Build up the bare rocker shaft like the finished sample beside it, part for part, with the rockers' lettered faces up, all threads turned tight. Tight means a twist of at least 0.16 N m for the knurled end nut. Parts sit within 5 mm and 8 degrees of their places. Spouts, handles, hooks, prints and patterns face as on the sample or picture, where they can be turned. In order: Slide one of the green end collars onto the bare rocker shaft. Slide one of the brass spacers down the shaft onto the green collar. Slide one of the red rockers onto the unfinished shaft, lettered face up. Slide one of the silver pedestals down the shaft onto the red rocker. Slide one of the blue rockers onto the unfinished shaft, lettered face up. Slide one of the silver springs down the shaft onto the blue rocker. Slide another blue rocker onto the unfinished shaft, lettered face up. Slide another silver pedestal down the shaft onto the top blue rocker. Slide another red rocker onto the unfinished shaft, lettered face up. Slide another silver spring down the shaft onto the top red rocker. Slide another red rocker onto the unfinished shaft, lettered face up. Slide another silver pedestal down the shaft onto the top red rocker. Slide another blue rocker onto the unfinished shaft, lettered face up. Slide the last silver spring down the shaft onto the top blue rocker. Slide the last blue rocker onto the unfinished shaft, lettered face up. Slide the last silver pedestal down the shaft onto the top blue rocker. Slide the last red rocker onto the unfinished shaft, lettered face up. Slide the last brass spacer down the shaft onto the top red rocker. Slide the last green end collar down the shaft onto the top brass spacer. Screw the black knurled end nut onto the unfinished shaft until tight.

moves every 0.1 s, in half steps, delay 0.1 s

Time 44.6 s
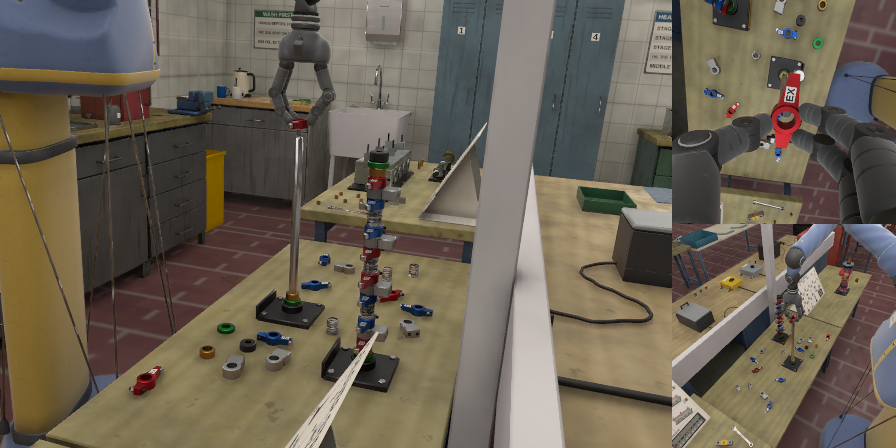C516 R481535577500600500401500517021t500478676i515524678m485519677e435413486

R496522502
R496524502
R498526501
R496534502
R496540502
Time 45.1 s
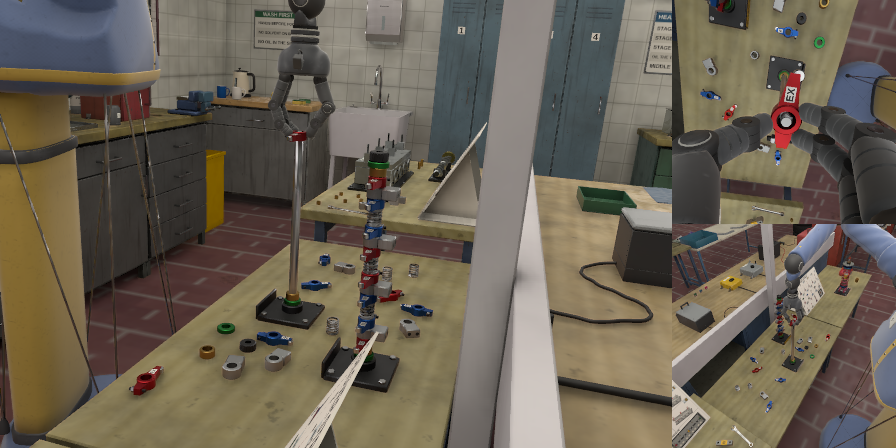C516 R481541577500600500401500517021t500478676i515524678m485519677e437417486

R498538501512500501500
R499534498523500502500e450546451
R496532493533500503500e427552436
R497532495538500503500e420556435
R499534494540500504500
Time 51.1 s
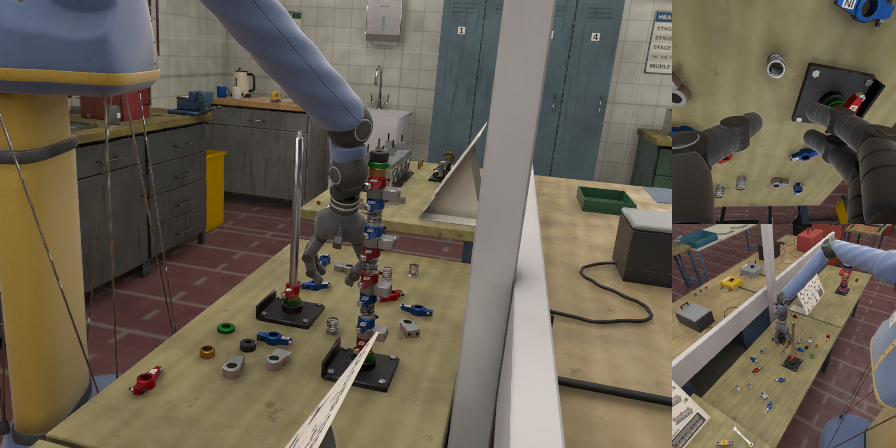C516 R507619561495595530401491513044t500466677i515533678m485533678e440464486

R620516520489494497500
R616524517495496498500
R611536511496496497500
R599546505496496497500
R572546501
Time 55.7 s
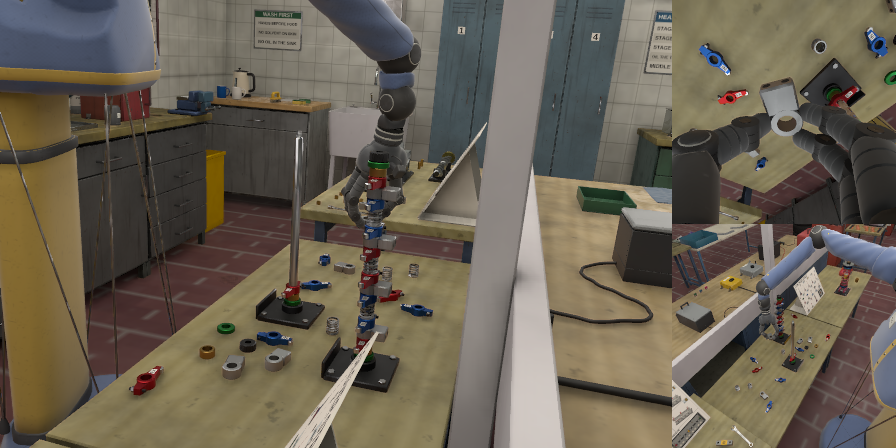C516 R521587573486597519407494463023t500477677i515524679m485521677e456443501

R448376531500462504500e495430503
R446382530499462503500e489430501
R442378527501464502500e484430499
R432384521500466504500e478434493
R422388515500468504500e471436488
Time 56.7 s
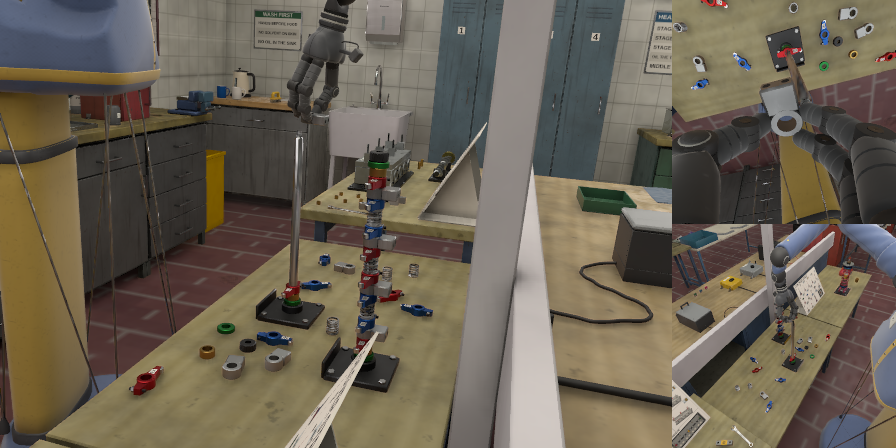C516 R483531582479597507445494417023t500477677i515524679m485521677e442411493

Re496498497
hold
R499496503501500502500
hold
R497498499i500489496m500497499
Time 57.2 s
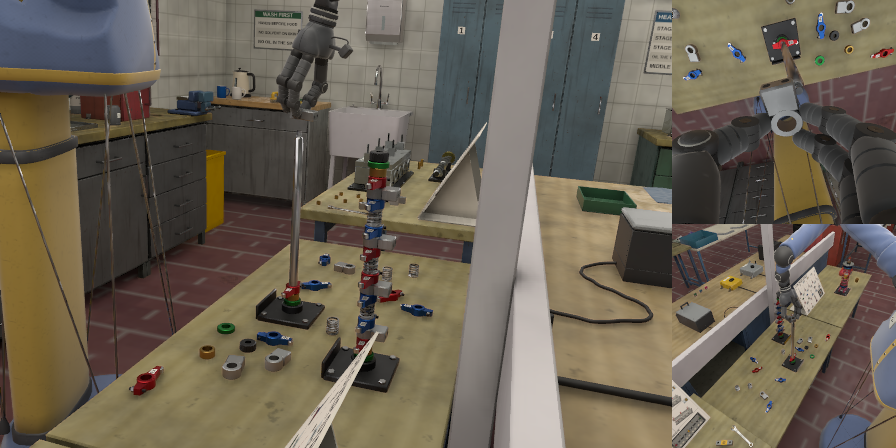C516 R479530582477597506447493416023t500477677i515524679m485521677e440409492

R502506486500502500500
R506514472
R506516472500502500500
R503514483
R499512494
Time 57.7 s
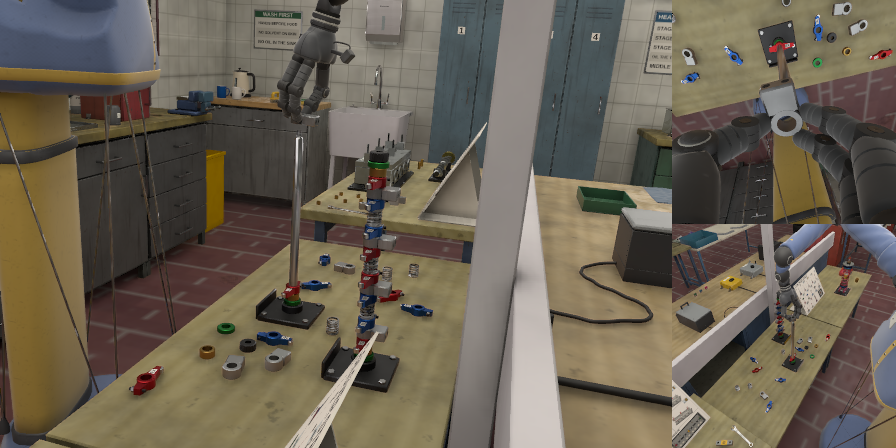C516 R480533577477597507446493416023t500477677i515524678m485521677e438411490

R498514501
R497518504
R497522504
R499524503499502498500
R498526501
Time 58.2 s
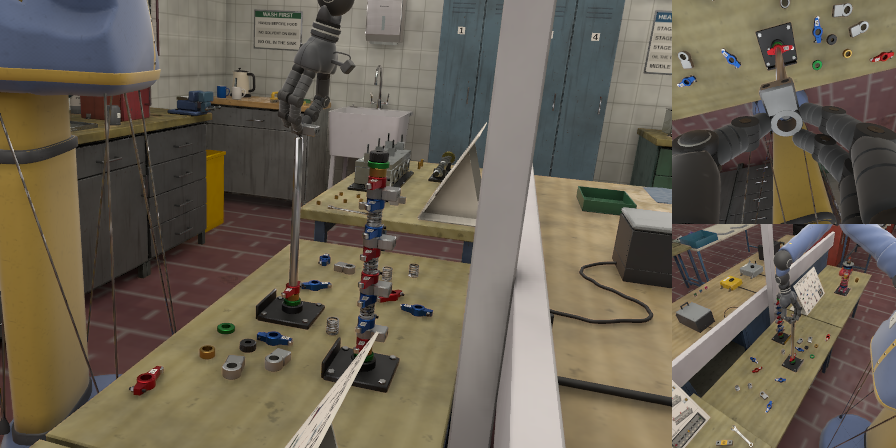C516 R480537576477597507446493416023t500477677i515524678m485521677e439414490

R496534502e508516503
R496544502501500502500e515524508
R499550503505500513500e526532516
R503554501508500525500
R504556500509500531500
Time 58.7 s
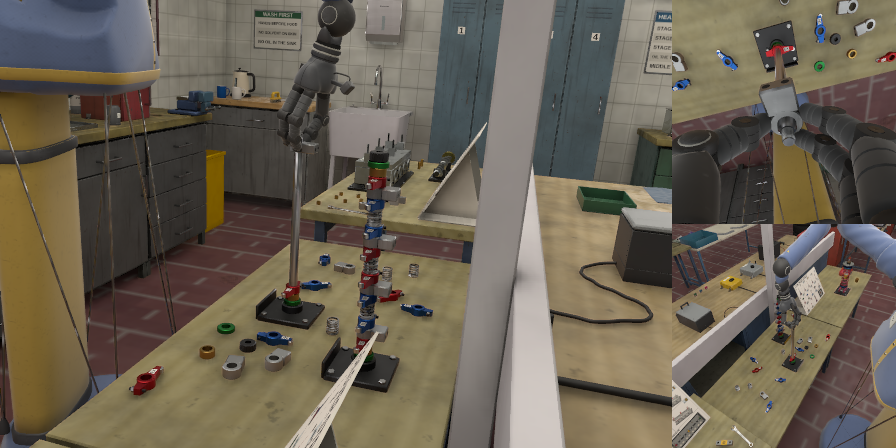C516 R480549576473596508446492417023t500477677i515524678m485521677e443419492

R503556501507500528500
R501558502505500518500
R496560502t500507498i500491498m500500501
R496576502e521544514
R496596502m500499500e525552519
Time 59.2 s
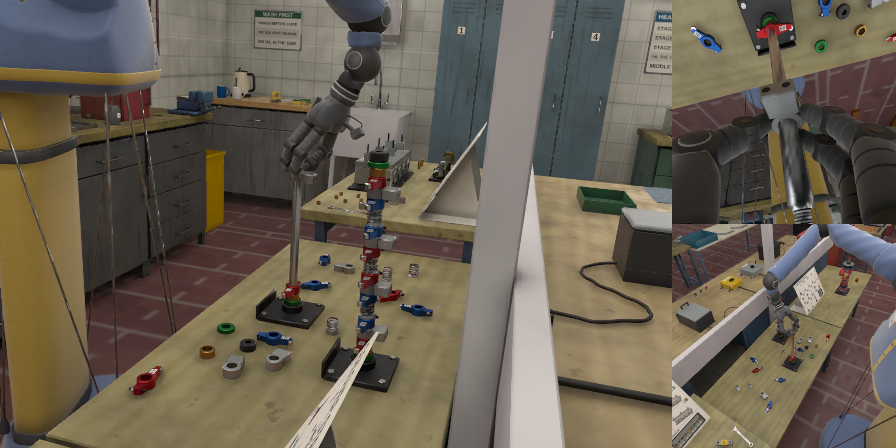C516 R481565576454588513448485416023t500477677i515524678m485521677e453431499

R496610502t500508497i500490497m500498499e525566519
R496616502t500509497i500489497m500497499e524572521
R496616502i500489496e523574524
R496616502i500488496e523574528
R496616502
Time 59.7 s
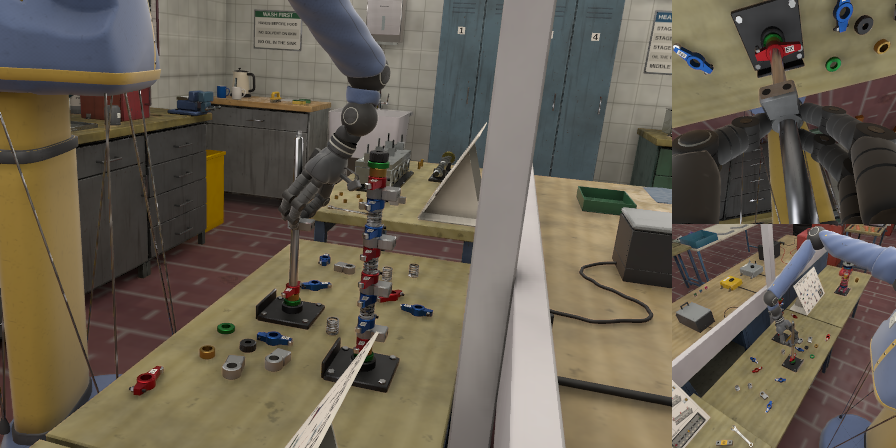C516 R481594576454588513448485416023t500477676i515524678m485520677e460447505

R496610502
R496594502e500586513
R496572502e487588500
R496548500e484568495
R496524502e489540497
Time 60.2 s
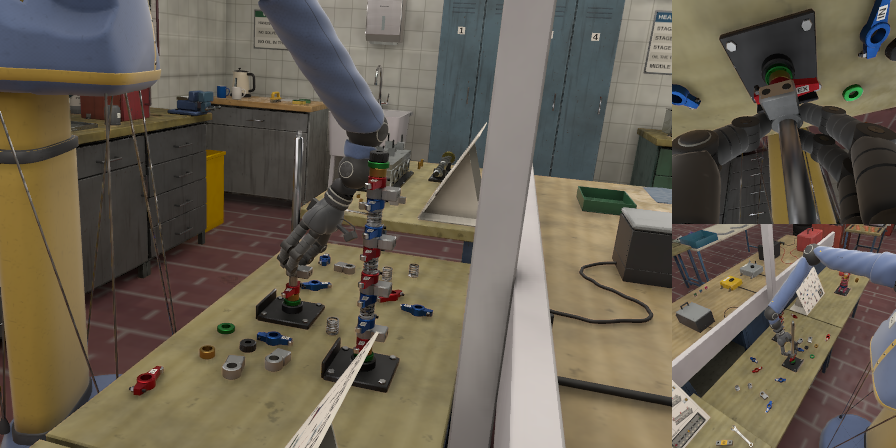C516 R481621576454588513448485416022t500477676i515524678m485519677e462468511

R496506502e495520498
hold
hold
hold
Rt500505498i500494498m500499500
Rt500499500i500499500m500499500
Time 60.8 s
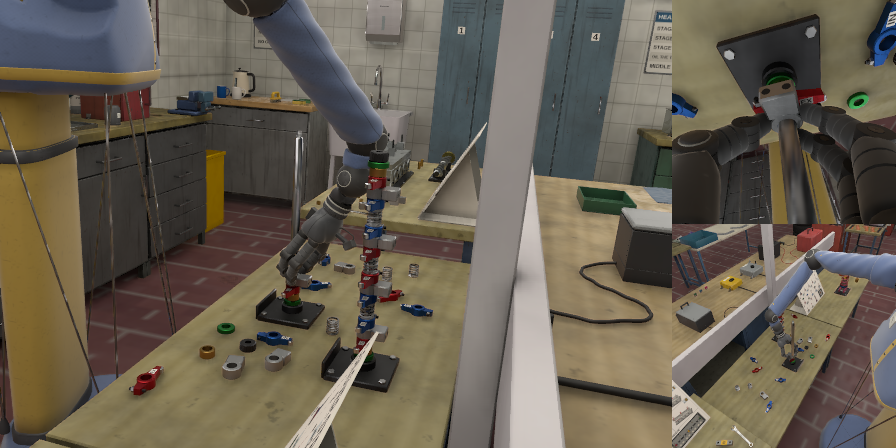C516 R481624576455588513448486416022t500477677i515524678m485519677e461473510

Rt500499500i500502500m500502500
Rt500498500i500503500m500504500
Rt500497500i500504500m500505500
Rt500492500i500508500m500510501
Rt500491500i500508500m500510501
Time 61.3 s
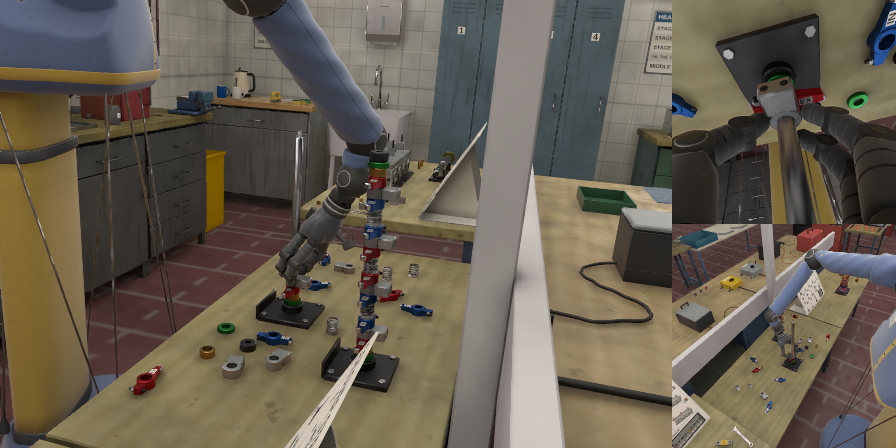C516 R481624576455588513448486416030t500472677i515528678m485523677e461473510

R499498503t500494500i500505500m500508501
Rm500505500
hold
hold
hold
R510480493500494496500
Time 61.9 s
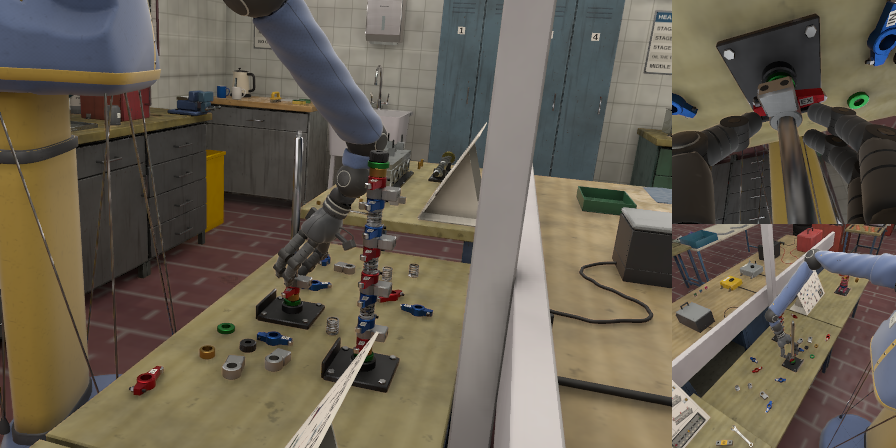C516 R481624576455588513448486416046t500465677i515534678m485533678e461473510

R525462487499486494500
R549452491497476490500
R565458505497466486500
R566478542497456481500e541486558
R552502579498452479500t500501500i500499500e542512569
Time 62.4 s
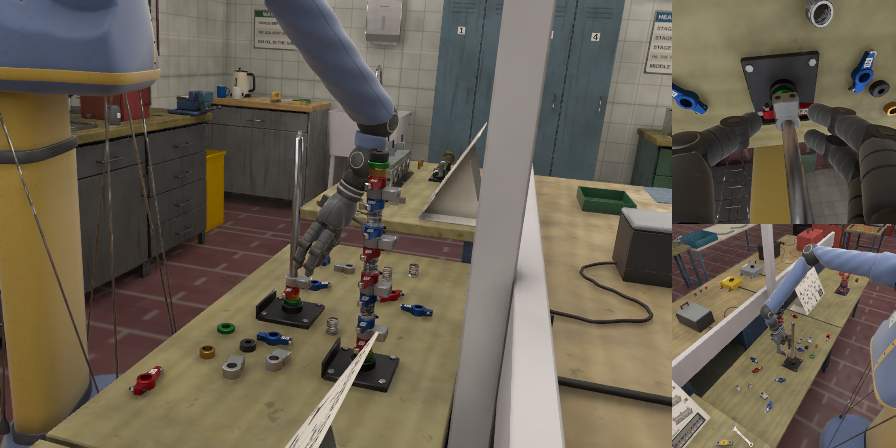C516 R493616575462592504465489407046t500465677i515534678m485533678e465465513

R527520601500450478500t500504499i500496499m500498500e543522575
R511526606503448476500t500502500i500498500
R495532608506448477500t500504499i500497499m500497499
R482536606507450478500t500499500i500500501m500499500e519540555
R469542599507456483500t500499500i500501500e509558545
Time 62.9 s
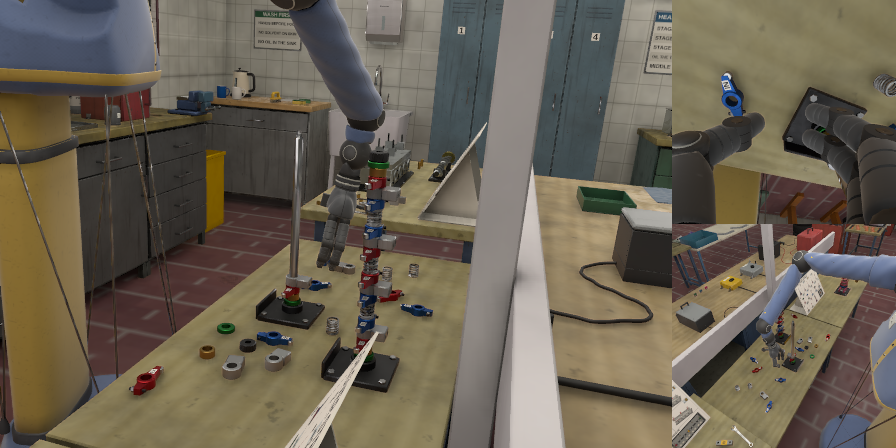C516 R498623601482598493509494401040t500469676i515531678m485531678e475468531

R463546586506462490500i500501500e507552541
R463544564504474494500
R472534537501486497500
R482520518502494499500
hold
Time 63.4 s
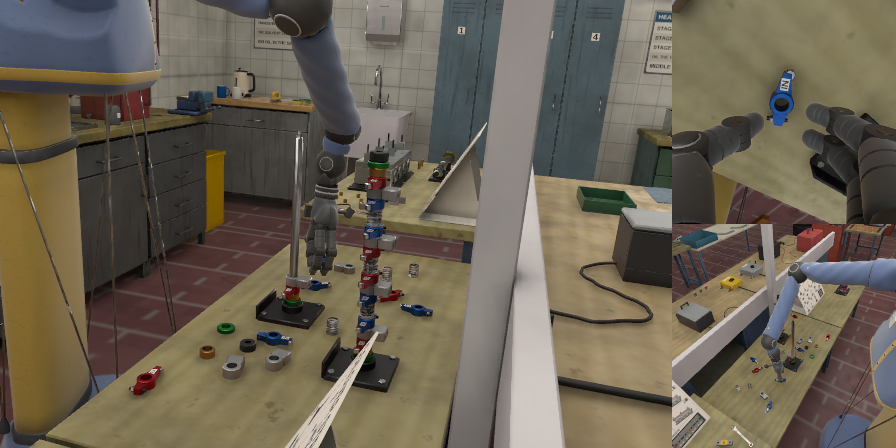C516 R491634618490599492534496406042t500467676i515532678m485531678e478479543

hold
hold
R497518499
R497538499
R496542500
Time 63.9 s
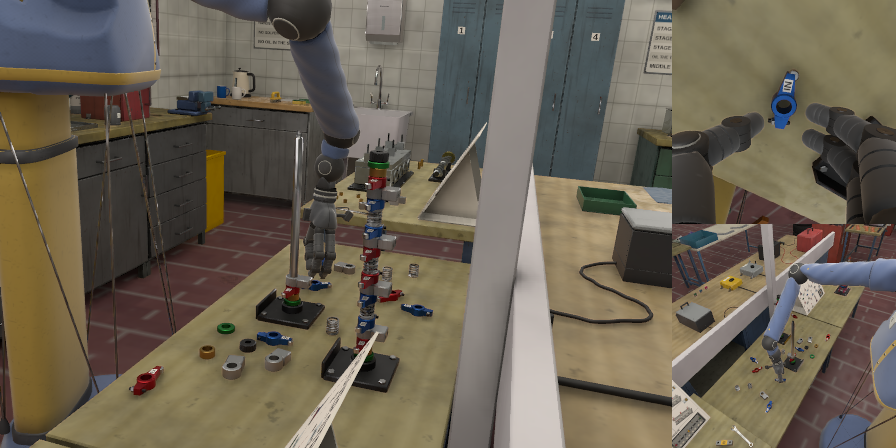C516 R491637618490599493534497406042t500467676i515532678m485531678e478481543

R498534501
R498522501
R498514501
R498506501
hold
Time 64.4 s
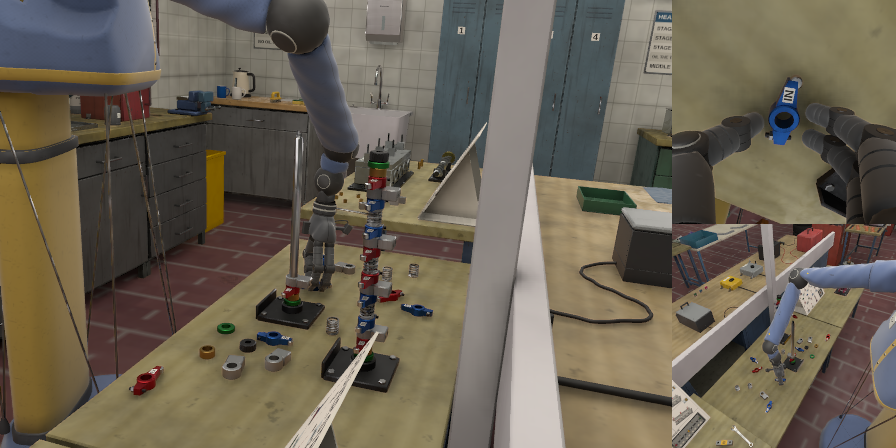C516 R491645618490599493534497406042t500467676i515532678m485531678e477487546

hold
Rt500508500i500492500m500492500
Rt500512500i500488500m500488500
Rt500512500i500488500m500488500
Rt500508500i500488500m500488500
Rt500501499i500498499m500501500
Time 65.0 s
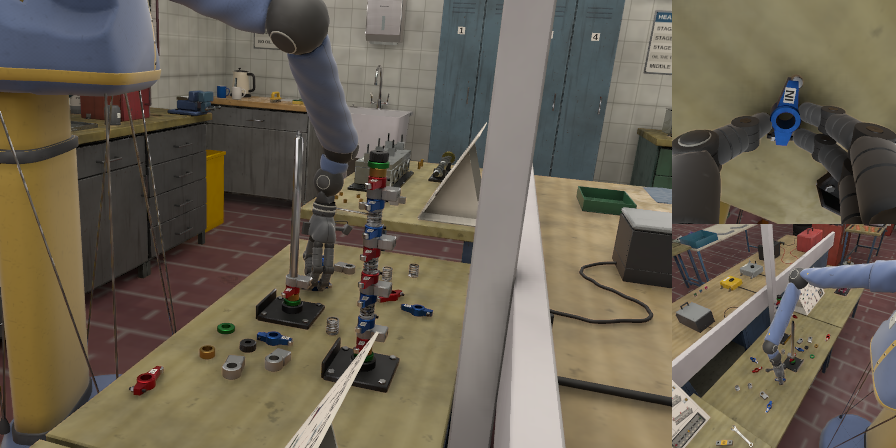C516 R491645618490599493534497406023t500477677i515524679m485520678e477487546

Rt500505497i500495497m500501498
Rt500509495i500494496m500499497
Rm500497498
Rt500509497i500490497m500495499
Rt500508498
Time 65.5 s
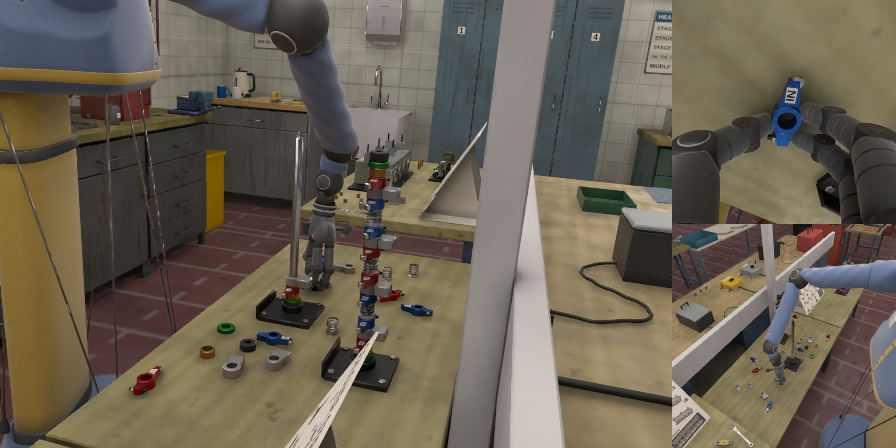C516 R491645618490599493534497406021t500478675i515524678m485519676e477487546

hold
Rm500496499
hold
R499494503
R497486504
R497470499500504500500
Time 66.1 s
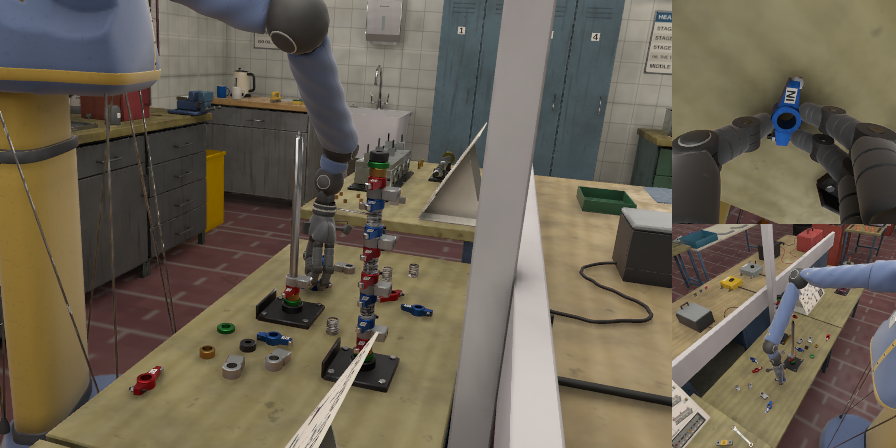C516 R491644618490599493534497406021t500478676i515524678m485518677e477487546

R497452495500508500500
R496430488500520500500
R495404482498536501500
R494384479498550501500
R493376477500560500500e475442425
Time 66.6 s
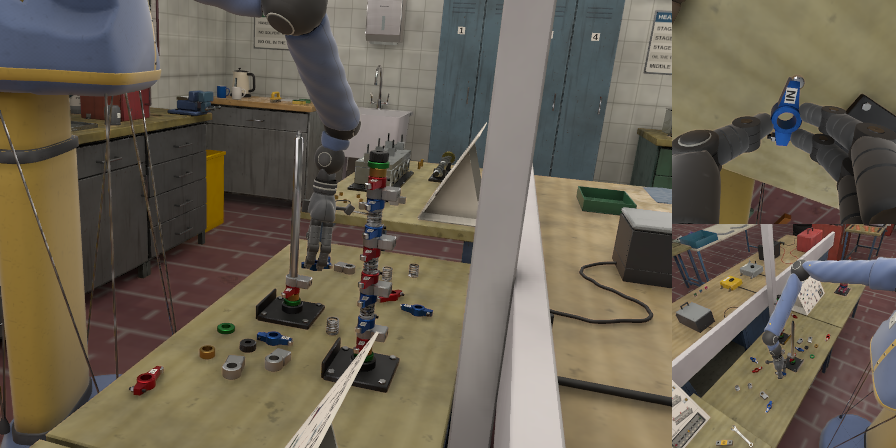C516 R490627615489599495515496401021t500478676i515524678m485518677e475479537

R493376477500566500500e471444425
R494376480499570503500e471442430
R496378488499574503500
R499376498499576503500
R498378501501574502500
